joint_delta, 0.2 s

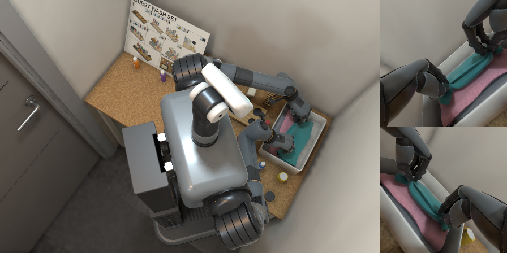R joints 22 0 -76 65 -28 -86 112, 462 62 70, 22 -11 -97, 87 -43 25, 0, tips 9 40 122, 24 51 124, 6 59 127, -13 48 121. L joints 16 32 -30 79 76 -40 -54, 568 161 68, 13 -20 -97, -56 79 -24, 0, tips 22 -45 122, 25 -59 126, 6 -52 123, -13 -49 121. Torso joints 854. Base. Camera -51 -244 1408, 9 35 -93, 97 -25 0

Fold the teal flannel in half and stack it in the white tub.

R493496514514529512471500t512531484i499484492m500483492r500500500 L500513481515448486560500t500474485i498525489m500507496r500500500 B500500500
